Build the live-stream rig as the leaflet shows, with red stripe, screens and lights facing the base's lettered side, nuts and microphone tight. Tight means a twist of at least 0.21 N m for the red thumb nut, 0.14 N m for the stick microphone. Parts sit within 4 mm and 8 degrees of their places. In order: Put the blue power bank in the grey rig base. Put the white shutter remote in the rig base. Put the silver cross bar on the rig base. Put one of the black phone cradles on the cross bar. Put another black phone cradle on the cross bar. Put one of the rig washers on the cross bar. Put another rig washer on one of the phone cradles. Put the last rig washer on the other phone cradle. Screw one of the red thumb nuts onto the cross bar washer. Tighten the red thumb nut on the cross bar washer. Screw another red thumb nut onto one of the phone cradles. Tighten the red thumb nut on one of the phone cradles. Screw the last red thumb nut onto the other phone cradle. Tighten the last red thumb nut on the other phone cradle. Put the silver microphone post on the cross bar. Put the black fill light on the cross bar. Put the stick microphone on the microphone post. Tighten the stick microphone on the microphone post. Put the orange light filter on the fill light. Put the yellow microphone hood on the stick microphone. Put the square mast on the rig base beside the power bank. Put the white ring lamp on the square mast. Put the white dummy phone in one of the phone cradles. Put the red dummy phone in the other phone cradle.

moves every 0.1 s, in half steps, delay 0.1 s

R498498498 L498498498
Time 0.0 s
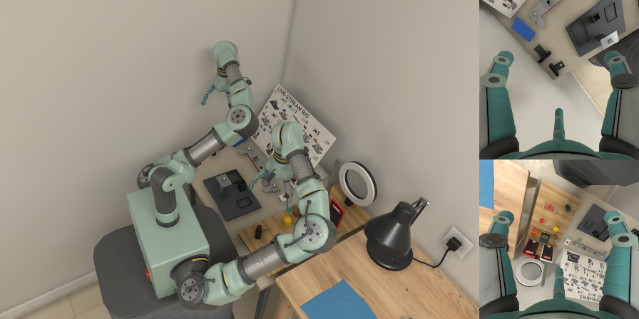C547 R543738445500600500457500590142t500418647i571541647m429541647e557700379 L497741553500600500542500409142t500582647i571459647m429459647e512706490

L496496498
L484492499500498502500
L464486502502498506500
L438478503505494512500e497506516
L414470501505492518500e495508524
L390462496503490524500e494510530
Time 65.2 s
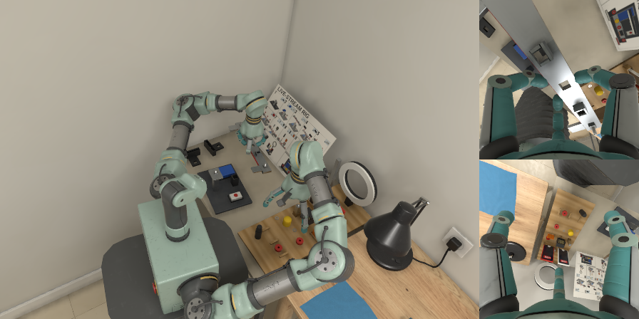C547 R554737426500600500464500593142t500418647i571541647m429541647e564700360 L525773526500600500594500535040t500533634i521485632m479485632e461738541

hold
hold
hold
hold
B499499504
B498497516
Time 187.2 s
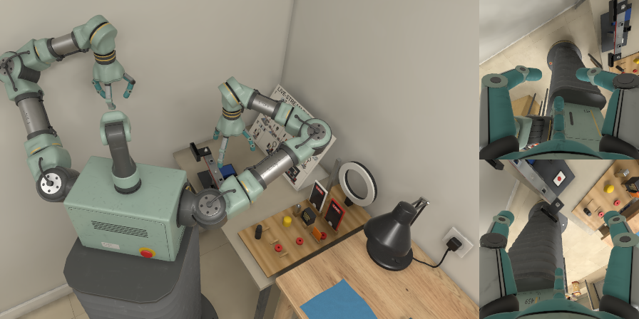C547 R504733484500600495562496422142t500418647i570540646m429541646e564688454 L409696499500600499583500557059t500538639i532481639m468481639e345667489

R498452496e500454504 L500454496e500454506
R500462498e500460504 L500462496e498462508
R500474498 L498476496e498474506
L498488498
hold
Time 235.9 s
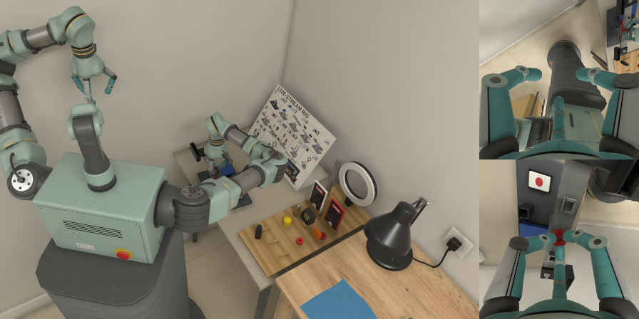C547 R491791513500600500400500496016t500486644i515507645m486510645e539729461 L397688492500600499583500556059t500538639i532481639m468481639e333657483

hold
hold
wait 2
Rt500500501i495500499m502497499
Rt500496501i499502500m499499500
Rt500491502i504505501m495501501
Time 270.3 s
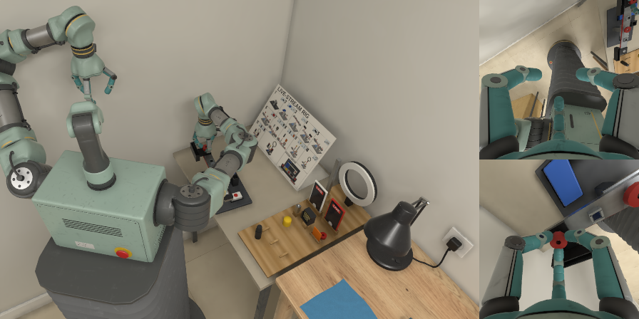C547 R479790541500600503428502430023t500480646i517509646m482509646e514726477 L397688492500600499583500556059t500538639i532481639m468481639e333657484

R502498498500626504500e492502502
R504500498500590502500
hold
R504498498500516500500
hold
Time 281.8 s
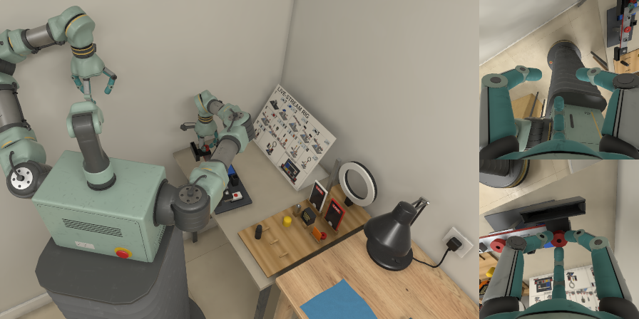C547 R479789542500600500539500592023t500481646i517509646m482510646e511708482 L397688492500600499583500556059t500538639i532481639m468481639e333657484

R500502496500636500500m505496498
R500502496500638500500i493498497
R500502496500638500500
R500502496500638500500
R502502496500638500500
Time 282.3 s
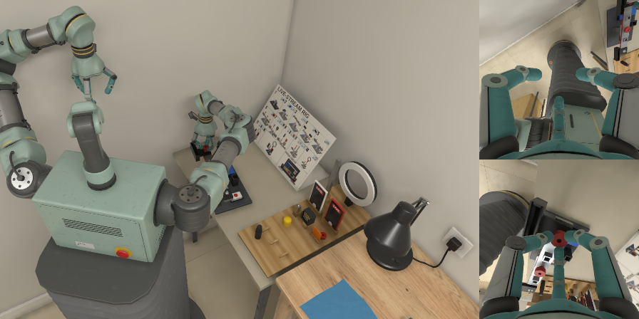C547 R479789542500600500598500520022t500481646i516509646m483510646e511709482 L397688492500600499583500556059t500538639i532481639m468481639e333657484

R500502496500638500500
R500500496500638500500e498524496
R500500496500638500500
R500502496500638500500
R500502496500638500500
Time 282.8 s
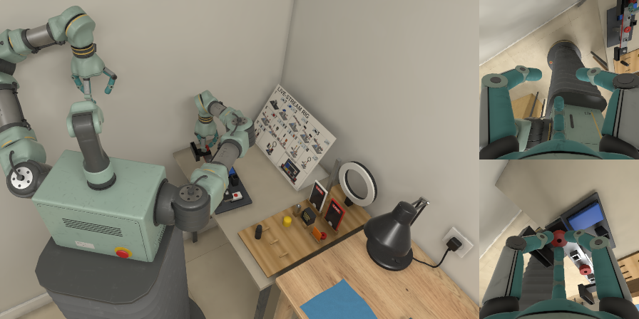C547 R479789542500600500570500429022t500481646i516509646m483510646e512712481 L397688492500600499583500556059t500538639i532481639m468481639e333657484

R500500496500638500500
R500500494500638500500
R500500496500638500500
R500500496500638500500
R500500496500638500500
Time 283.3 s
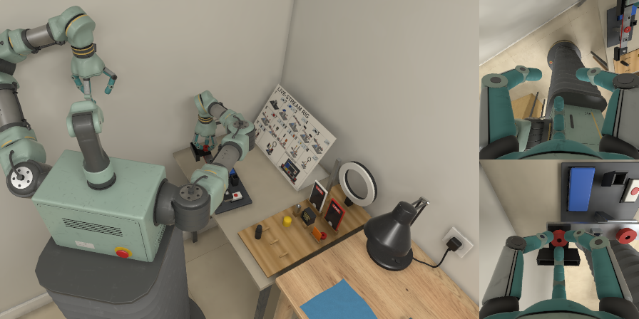C547 R479789542500600500479500402022t500481646i517509646m483510646e513715480 L397688492500600499583500556059t500538639i532481639m468481639e333657484

R500500496500638500500
R500500496500638500500
R500500496500640500500
R500500496500640500500
R500500496500638500500e488530499
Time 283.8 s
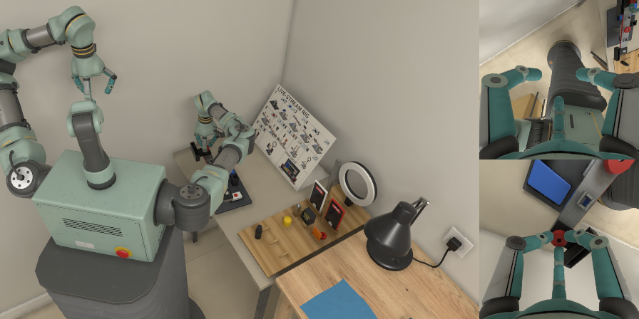C547 R479789542500600500406500465022t500481646i517509646m483509646e513719480 L397688492500600499583500556059t500538639i532481639m468481639e333657484

R500500496500638500500
R500500496500638500500
R500500496500638500500
R500500496500636500500i493499498
R500500496500612500500
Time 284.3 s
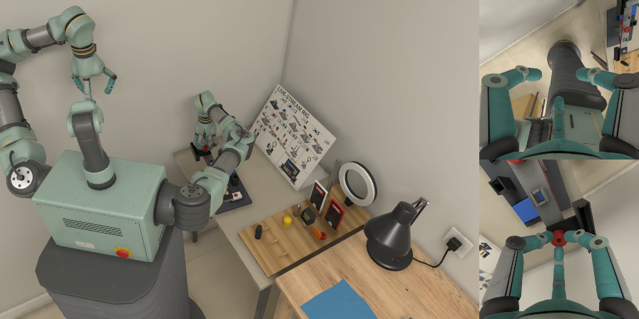C547 R479789541500600500420500560022t500481646i516509646m483509646e512724479 L397688492500600499583500556059t500538639i532481639m468481639e333657484

R500500496500572500500
hold
hold
hold
hold
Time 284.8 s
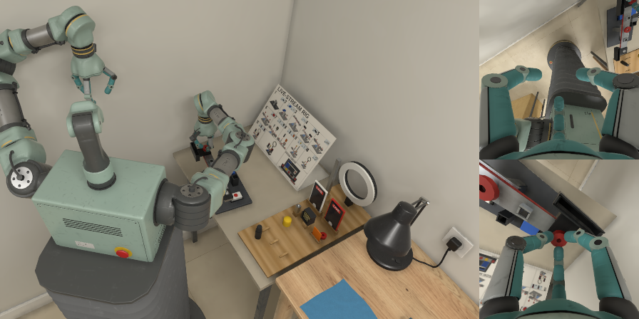C547 R479789541500600500451500587022t500481646i516509646m483509646e511726478 L397688492500600499583500556059t500538639i532481639m468481639e333657484

Rt500502500i497499499m502498499
Rt500501500i500500501m501500500
Rt500498500i501501500m499501500
Rt500497500i502502500m498501500
Rm498501500
Ri502501500
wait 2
R502494498
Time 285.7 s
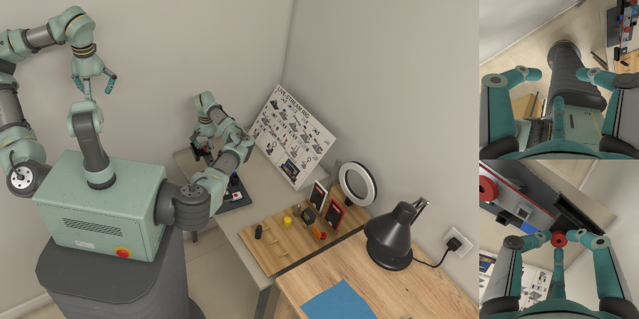C547 R479789541500600500451500587028t500478646i519511646m480511646e511726478 L397688492500600499583500556059t500538639i532481639m468481639e333657484

R502490498
R502488498500476500500t500499500m499501500
R500490496500434500500i502501500
R500494496500394500500t500498500
R500496496500374500500i502501500m499501500
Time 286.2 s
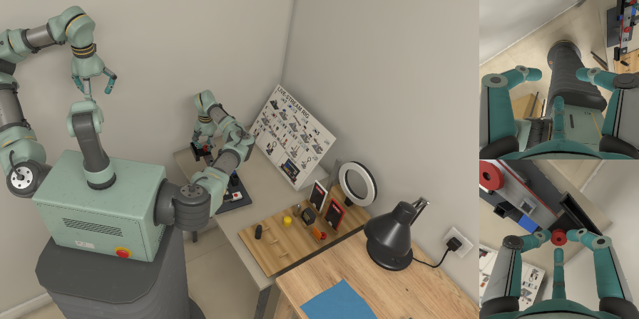C547 R479788542500600500433500575030t500477646i520511646m479511646e512725479 L397688492500600499583500556059t500538639i532481639m468481639e333657484

R502498496500366500500
R502496498500366500500t500499500i501501500
R502498496500364500500
R500496498500364500500
R500498496500364500500
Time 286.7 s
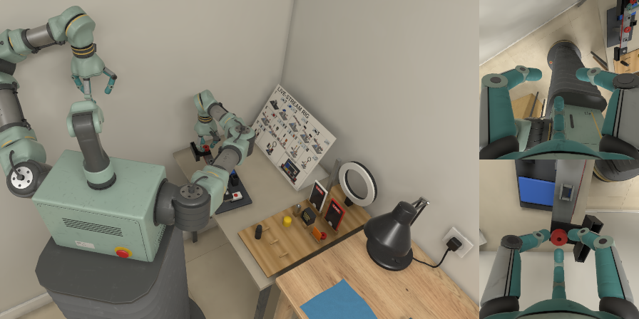C547 R479788542501600500401501487034t500475646i521512647m478512646e512720479 L397688492500600499583500556059t500538639i532481639m468481639e333657484

R500496496500366500500
R500496496500366500500
R502498496500364500500
R502498496500364500500
R502498496500364500500
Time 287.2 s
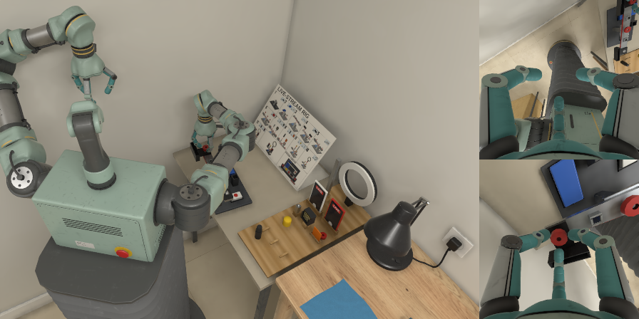C547 R479788541501600500457501410034t500475646i522513647m478512646e513716480 L397688492500600499583500556059t500538639i532481639m468481639e333657484

R500496498500364500500
R500496498500364500500e490494505
R500496498500364500500
R502498496500366500500
R502496496500366500500
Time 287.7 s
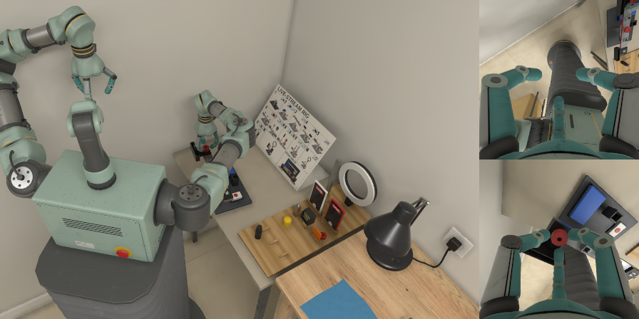C547 R479788542500600500552500415034t500475646i522513647m478512646e513713481 L397688492500600499583500556059t500538639i532481639m468481639e333657484

R500496496500364500500
R500496496500364500500
R500498496500364500500
R500498496500364500500
R502498498500364500500
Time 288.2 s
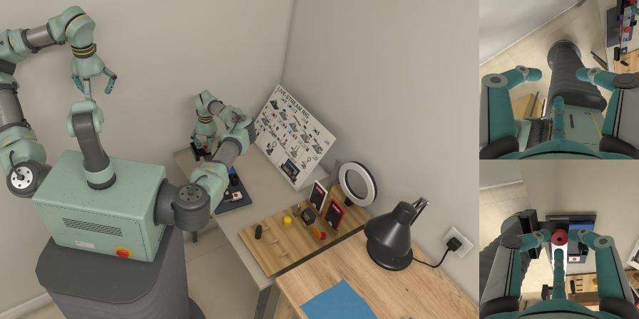C547 R479788541500600500600500497034t500475646i522513647m478512646e512710481 L397688492500600499583500556059t500538639i532481639m468481639e333657484

R500496498500364500500
R500498496500366500500
R500496496500366500500
R502496496500364500500
R502498498500388500500t500508500i493496500m507496500
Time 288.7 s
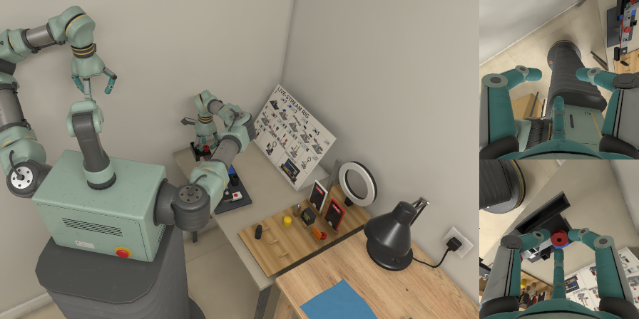C547 R479788541500600500557500582034t500475646i522513647m478512646e511707482 L397688492500600499583500556059t500538639i532481639m468481639e333657484

R502504496500430500500t500501500i498499500m502499500
R500506496t500505498i493496497m507497497
R500504496t500505500i496497500m504498500
R500500496500522500500t500503501i497498501m499501501
R500500496500566500500t500499500i499500500m501500500
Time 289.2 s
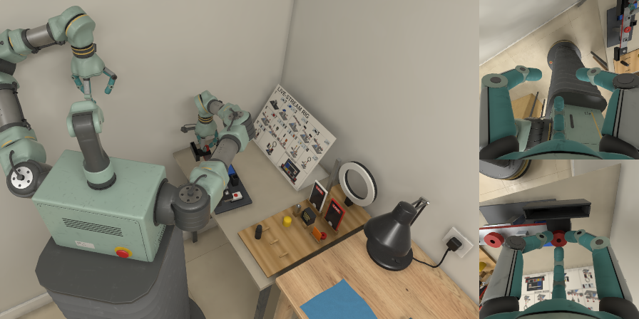C547 R479789542500600500520500598023t500481646i516509646m482510646e511707482 L397688492500600499583500556059t500538639i532481639m468481639e333657484

R500502496500606500500t500502498i495497497m506497497
R502502496500628500500m507495496e496524502
R502500496500636500500i495499497m505495497
R502500496500638502500
R500500496500638502500m504496498
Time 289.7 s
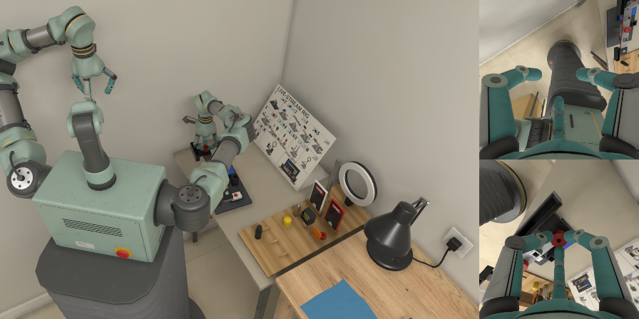C547 R479789542500600500583500556022t500480646i516508645m484510645e511709482 L397688492500600499583500556059t500538639i532481639m468481639e333657484

R500500496500638500500
R500500496500638500500i497500499
R500500496500638500500
R500500496500638500500
R500500496500638500500
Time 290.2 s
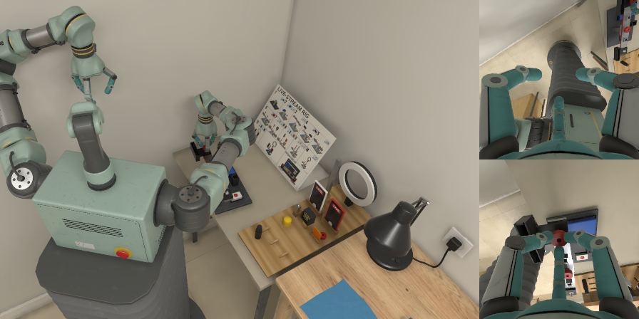C547 R479789542500600500592500461021t500481646i515509645m484509645e512711481 L397688492500600499583500556059t500538639i532481639m468481639e333657483

R500500496500638500500t500503499m502497499
R502500496500638500500i496498499m504498499
R502502496500638500500
R502502496500638500500i495498499
R500502496500638500500t500503499i495498498m504497498
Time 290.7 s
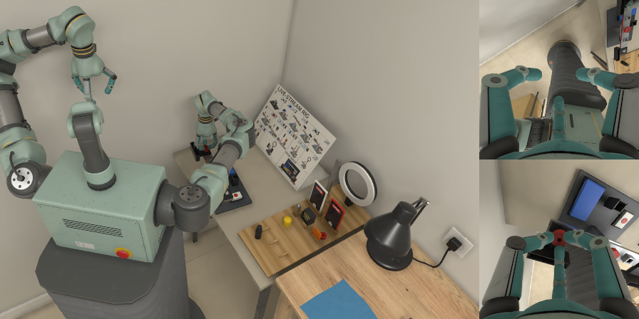C547 R479789542500600500518500402018t500482645i515508645m486509645e512713481 L397688492500600499583500556059t500538639i532481639m468481639e333657483

R500502496500638500500t500503499i494498498m505497498e490528501
R500502496500638500500t500504499i492497497m506496498
R500502496500638500500t500504498i491497496m507496497
R502502496500638500500t500504498i490497495m507495496
R502502498500638500500t500504498i489496495m508495496
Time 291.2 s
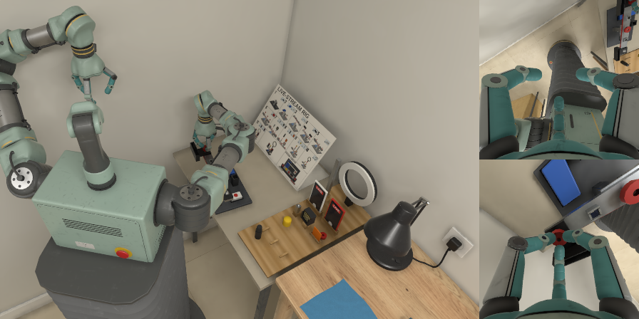C547 R479789541500600500427500431016t500485644i516506645m487508645e513717480 L397688492500600499583500556059t500538639i532481639m468481639e333657484

R502502498500638500500t500505498i488496494m509494495
R502502496500638500500
R502502496500638500500
R502502496500638500500
R502502496500640500500
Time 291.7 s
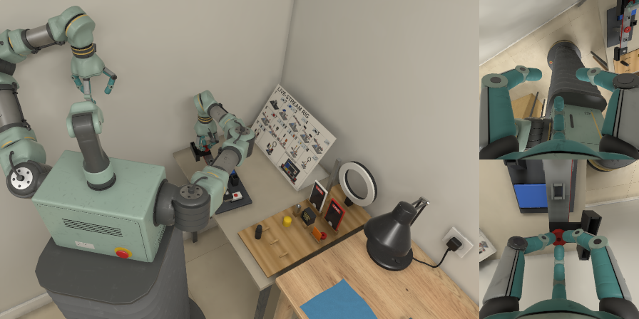C547 R479789542500600500403500523016t500485644i516506645m487508645e512721479 L397688492500600499583500556059t500538639i532481639m468481639e333657484

R502502496500640500500
R502502496500616500500
R502502496500572500500
hold
hold
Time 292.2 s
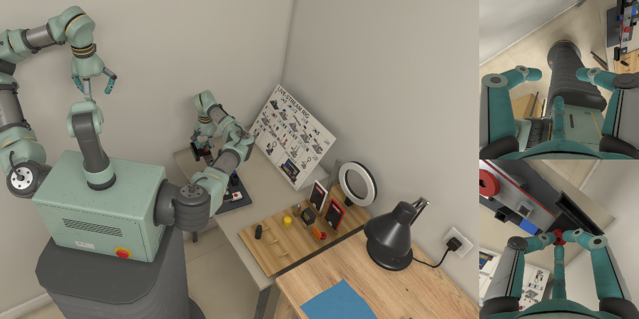C547 R479789542500600500448500586015t500485644i516506645m487508645e512725479 L397688492500600499583500556059t500538639i532481639m468481639e333657484

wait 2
Rt500504498i490497495m508495496
Rt500499500i496501498m502499499
Rt500493502i503505501m495503501
Rt500491503i505506502m493504502
Rt500490503i506506502m492505502
Rt500492502
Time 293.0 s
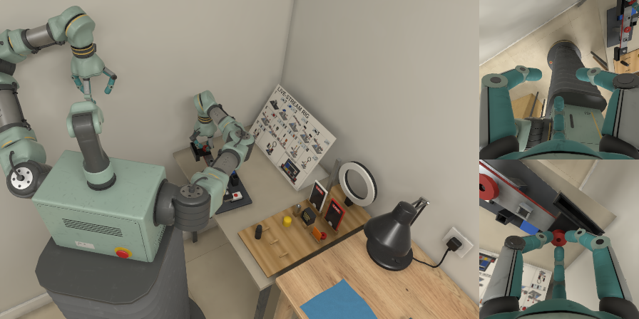C547 R479789542500600500450500587026t500479646i518510646m482511646e511725479 L397688492500600499583500556059t500538639i532481639m468481639e333657484

R500494496t500498500i502501500m498501500
R500490496t500501500
R500488498500478500500t500501499i501500500m499500500
R500490498500434500500
R500494498500396500500
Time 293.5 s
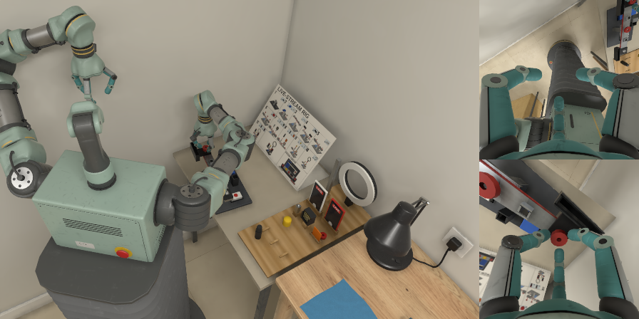C547 R479788542500600500445500583033t500475646i521512646m479512646e512725479 L397688492500600499583500556059t500538639i532481639m468481639e333657484

R502496498500374500500
R502496496500368500500
R502496496500364500500e496486504
R500496496500364500500
R500498496500364500500
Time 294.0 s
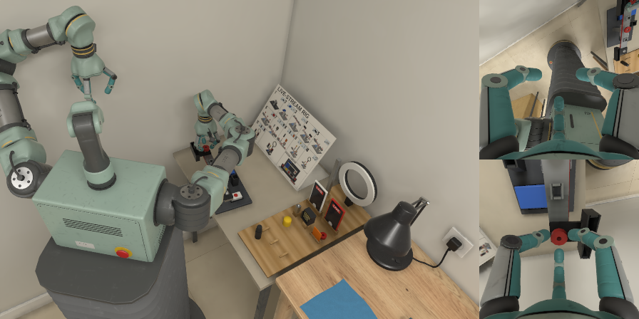C547 R479788542501600500400501507034t500475646i522513647m478513646e512720479 L397688492500600499583500556059t500538639i532481639m468481639e333657484

R502498496500364500500
R502496498500364500500
R502496498500364500500
R500498498500366500500
R500498496500366500500
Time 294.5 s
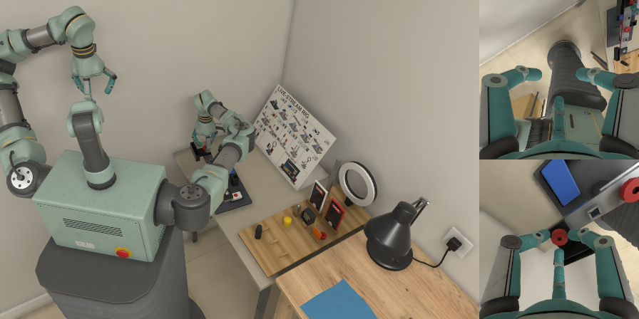C547 R479788542500600500440500420034t500475646i522513647m478513646e513717480 L397688492500600499583500556059t500538639i532481639m468481639e333657484

R500498496500366500500
R500496496500364500500
R500496496500364500500
R502496496500364500500
R502498496500364500500
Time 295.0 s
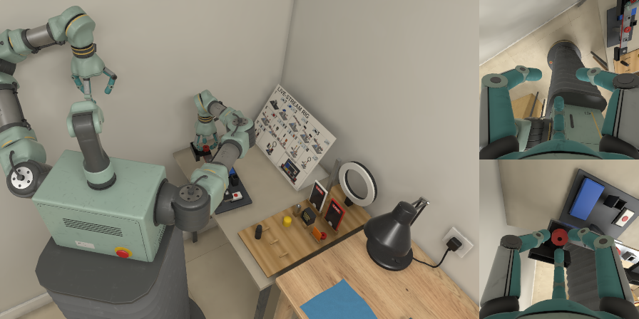C547 R479788542500600500534500406034t500475646i522513647m478513646e512713481 L397688492500600499583500556059t500538639i532481639m468481639e333657484

R500496498500364500500
R500498496500364500500
R500496496500364500500
R500496496500364500500
R500496496500366500500
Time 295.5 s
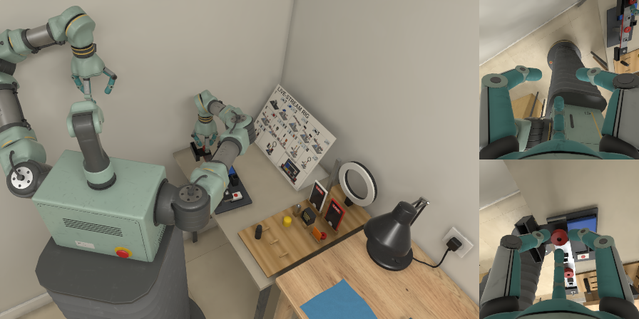C547 R479788542500600500597500477034t500475646i522513647m478513646e512710481 L397688492500600499583500556059t500538639i532481639m468481639e333657484

R502498498500366500500
R502498496500364500500e492500502
R502496498500364500500
R502496496500364500500
R502498496500364500500
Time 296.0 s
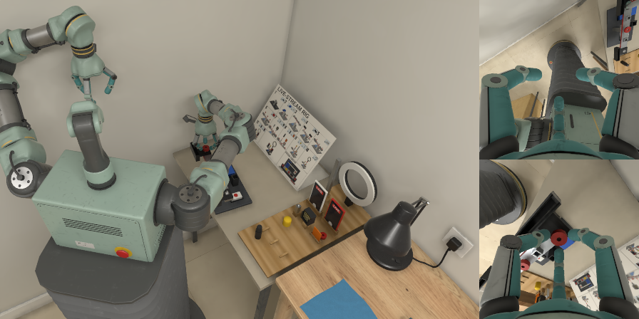C547 R479788542500600500572500569034t500475646i522513647m478513646e512708482 L397688492500600499583500556059t500538639i532481639m468481639e333657484

R500500496500388500500t500507500i493496500m507496500
R500502496500430500500t500511500i490494500m510494500
R500502498t500501500i497498499m502499499
Rt500505498i493496497m507496497
R502502496500522500500i493496497
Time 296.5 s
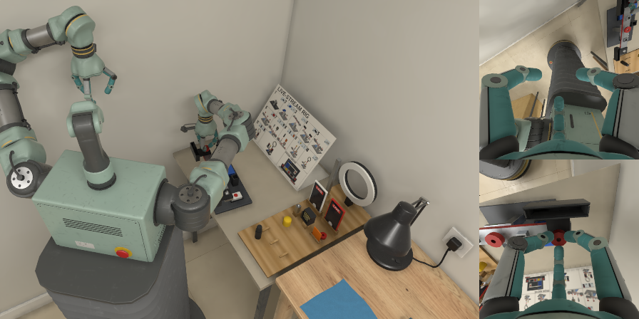C547 R479789542500600500520500598021t500481646i516509646m484509646e511707482 L397688492500600499583500556059t500538639i532481639m468481639e333657484

R502500496500566500500
R502502496500606500500
R502502494498630500500
R502502494500636502500
R502502494500638502500
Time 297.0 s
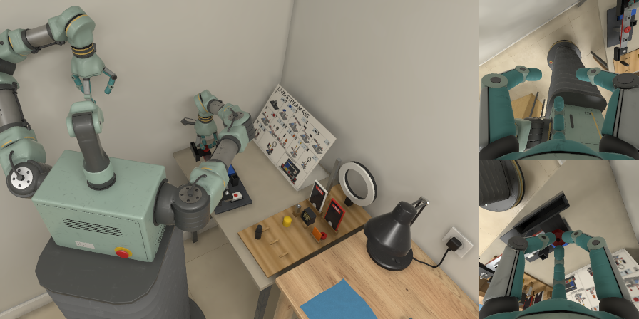C547 R479788542500600500570500571015t500485645i514506646m486509645e511707482 L397688492500600499583500556059t500538639i532481639m468481639e333657484

R500502494500638500500
R500502494498638500500e494526500
R498502494498638500500
R498502494500638502500
R498502494500638500500
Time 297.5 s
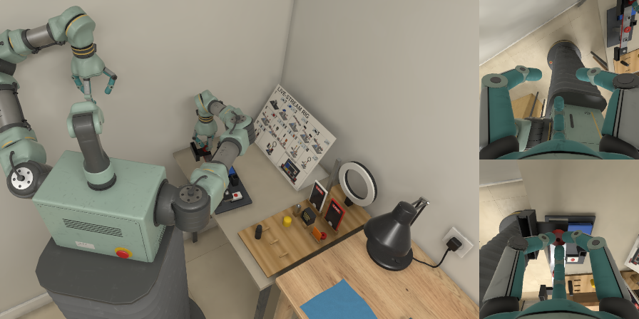C547 R480788542500600500598500480015t500485645i514506646m486509645e512710481 L397688492500600499583500556059t500538639i532481639m468481639e333657484

R498502496500638500500
R498502496500638500500
R498502496500638500500
R498502496500638500500
R498502498500638500500
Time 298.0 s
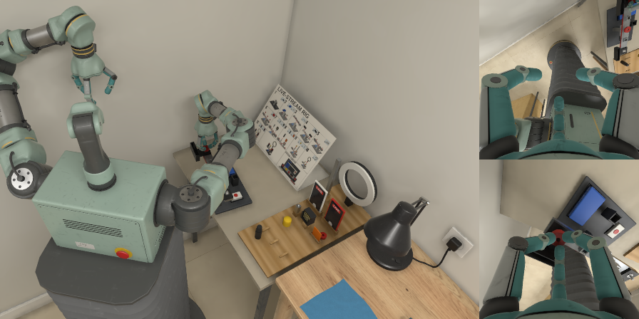C547 R480789541500600500536500407015t500485645i514506646m486509645e512713481 L397688491500600499583500556059t500538639i532481639m468481639e333657483

R498502498500638500500
R498502498502636500500
R498502498502636500500
R498502498502638500500
R500502500500638500500
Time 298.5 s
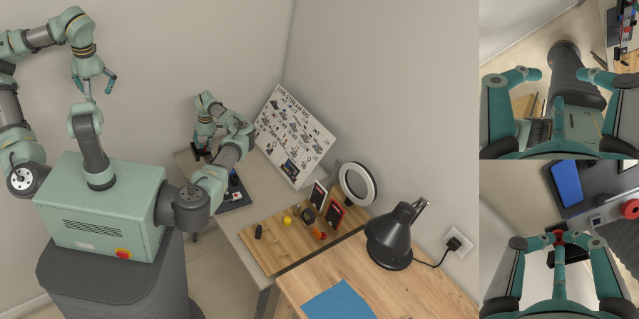C547 R479789541501600500442500418015t500485645i514507646m486509645e512716480 L397688491500600499583500556059t500538639i532481639m468481639e333657484

R500502500500638500500i495499497
R500502500500638500500e488532497
R500502500502638500500
R502502498502638500500
R502502498502638500500
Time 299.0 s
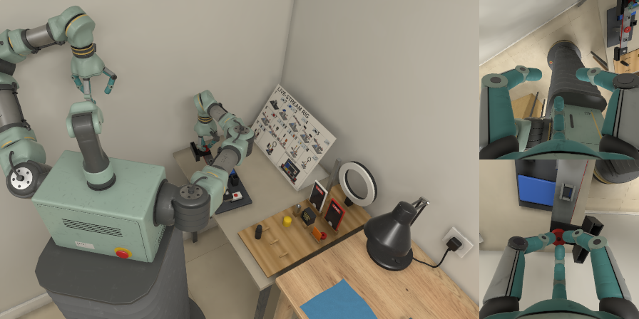C547 R479789542500600499400500504015t500485645i515506645m487509645e512720480 L397688492500600499583500556059t500538639i532481639m468481639e333657484

R502502496500638500500
R502502496500638500500
R502502496500614500500
R502502496500572500500
hold
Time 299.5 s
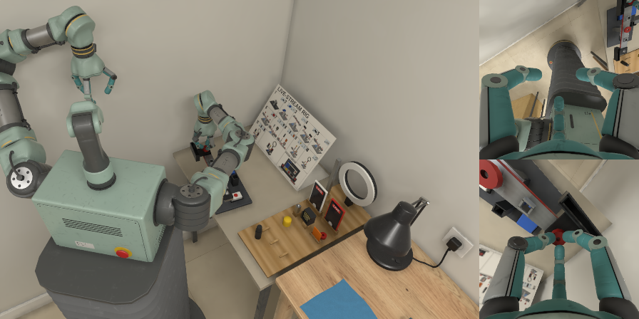C547 R479789542500600500443500582015t500485645i515506645m487508645e511725479 L397688492500600499583500556059t500538639i532481639m468481639e333657484

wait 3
Rt500501500i495499499m502498499
Rt500497501i500502500m498500500
Rt500493502i504505501m494503501
Rt500492501i506505501m493504501
Rt500491502i507505502m493503502
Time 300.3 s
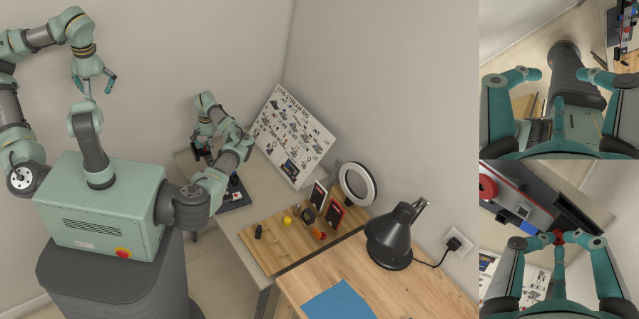C547 R479789542500600500450500586017t500484645i515508645m485509645e511725479 L397688492500600499583500556059t500538639i532481639m468481639e333657484

R502498496500502500500t500494501i504503501m496502501
R500494498t500498500i502501500
R500488498t500501500
R500488498500476500500t500501500
R500490496500432500500
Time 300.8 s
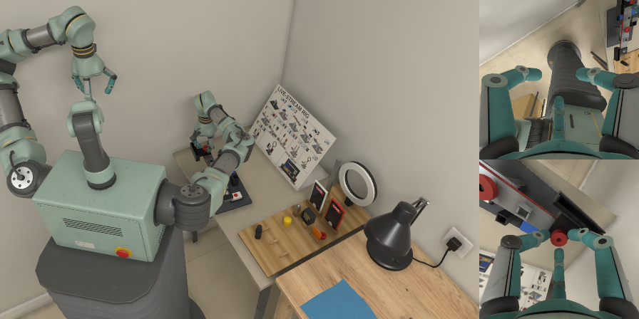C547 R479789542500600500450500587033t500475646i521512647m479512647e511725479 L397688492500600499583500556059t500538639i532481639m468481639e333657484

R502494496500392500500t500499500
R502496496500372500500
R502496498500364500500
R500498498500362500500
R500498498500362500500
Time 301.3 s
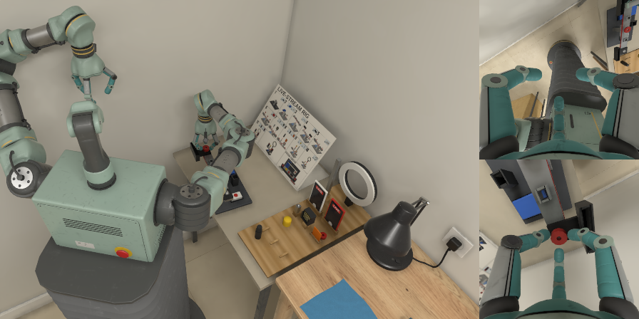C547 R479788542500600500406501534033t500475647i521512646m479512647e512721479 L397688492500600499583500556059t500538639i532481639m468481639e333657484

R500496496500362500500
R500496496500362500500
R502496496500362502500
R502498496500362500500
R502498496500362500500
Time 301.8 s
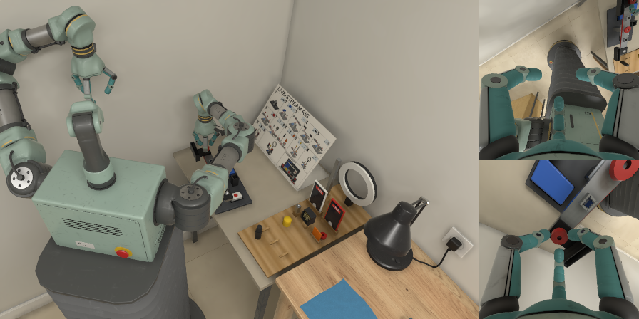C547 R479788542501600500421500438034t500475647i521512646m479512647e512717480 L397688492500600499583500556059t500538639i532481639m468481639e333657484

R500496496500362500500
R500496496500362500500
R500496498500362500500
R500498496500362500500
R500498496500362500500
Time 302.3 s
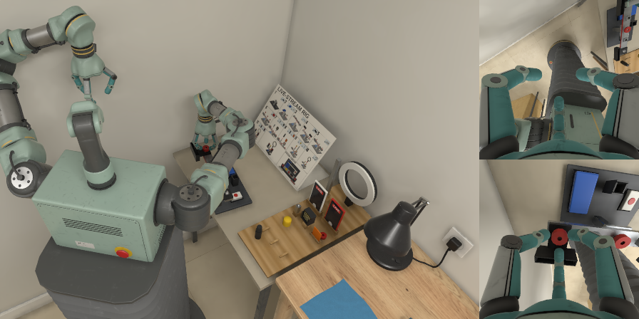C547 R479788542500600500510500401034t500475647i521512646m479512647e512713481 L397688492500600499583500556059t500538639i532481639m468481639e333657484

R500496496500362502500
R502496498500362500500
R502498496500362500500
R500498496500362500500
R500496496500362500500
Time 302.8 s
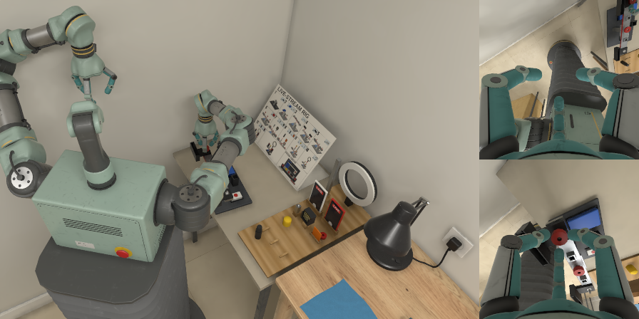C547 R479788542500600500590500456034t500475647i521512646m479512647e512710481 L397688492500600499583500556059t500538639i532481639m468481639e333657484

R500496498500362500500
R502498496500362500500e490500505
R502498496500362500500
R502498496500362502500
R502496498500362500500
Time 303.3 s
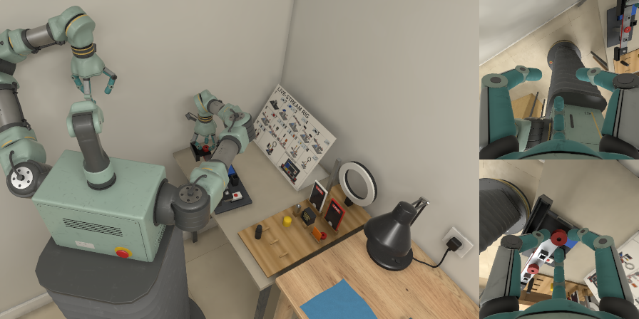C547 R479788542500600500585500553034t500475647i521512646m479512647e511708482 L397688492500600499583500556059t500538639i532481639m468481639e333657484

R502496498500362500500
R500498496500386500500t500508500i493496500m508496500
R500504496500428500500t500502499i498499499m503499499
R500506496t500505498i493496497m507496497
Rt500504500i496498500m505497500
